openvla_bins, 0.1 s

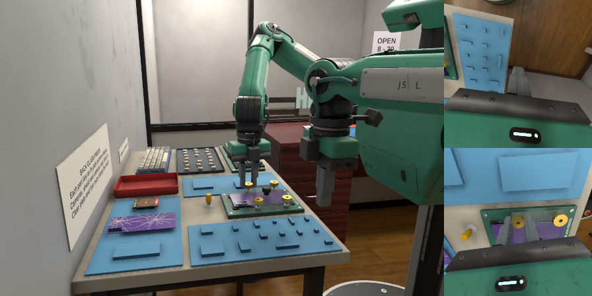R 75 98 870, 1 96 27, 96 -8 26, 23. L 183 91 551, 1 96 27, 15 26 -95, 0. Base. Camera 377, -1 -96 -27

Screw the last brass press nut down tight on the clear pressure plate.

128 128 128 128 129 128 39 128 128 128 128 128 128 1 128 128 128
